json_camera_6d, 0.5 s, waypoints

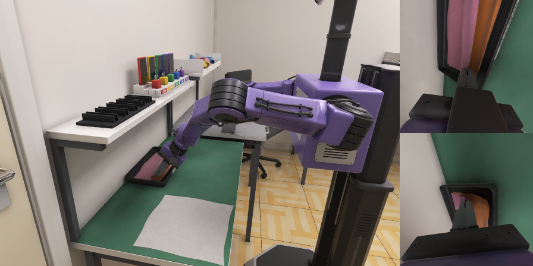R -133 79 1176, -64 66 39, 74 67 8, 2. L -161 152 978, -58 71 40, 78 62 5, 2. Base. Camera 1254, 2 -94 -35
{"right": {"position": [-0.133, 0.079, 1.176], "rotation": [0.208, -0.339, 0.918, 0.740, 0.668, 0.079], "gripper": 0.002}, "left": {"position": [-0.161, 0.152, 0.978], "rotation": [0.214, -0.341, 0.916, 0.782, 0.621, 0.048], "gripper": 0.002}, "base": [0.000, 0.000, 0.000]}

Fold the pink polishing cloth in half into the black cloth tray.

{"right": {"position": [-0.124, 0.085, 1.176], "rotation": [0.209, -0.339, 0.917, 0.779, 0.625, 0.054], "gripper": 0.000}, "left": {"position": [-0.153, 0.158, 0.979], "rotation": [0.213, -0.341, 0.916, 0.820, 0.572, 0.022], "gripper": 0.000}, "base": [0.000, 0.000, 0.000]}
